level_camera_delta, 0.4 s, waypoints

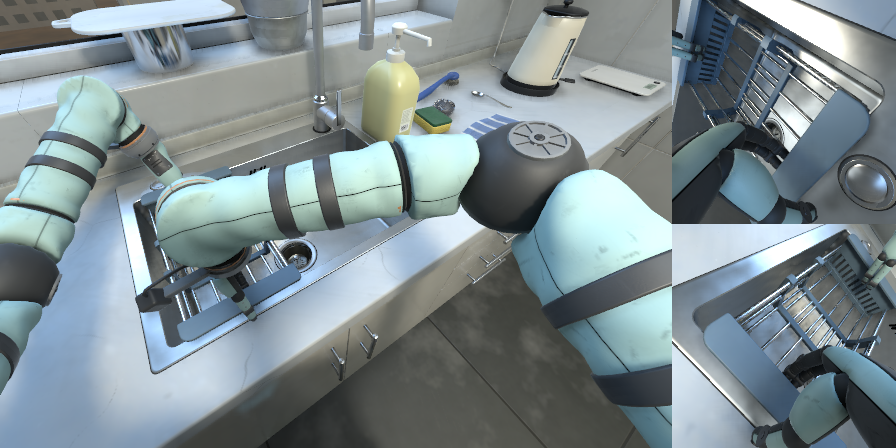R -140 399 183, 28 90 -34, -50 44 75, 49, tips 13 9 104, 18 70 105, 3 70 106. L -332 394 460, -1 81 58, -64 -45 62, 49, tips 13 -8 104, 18 -70 105, 4 -69 105. Base. Head 0 32. Camera 401, 0 75 66, 100 0 0

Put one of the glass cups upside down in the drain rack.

R492446511499501500500t500500500i500500500m500501499 L502446479499499500501t500500500i500500500m500500500 B500500500 E501500
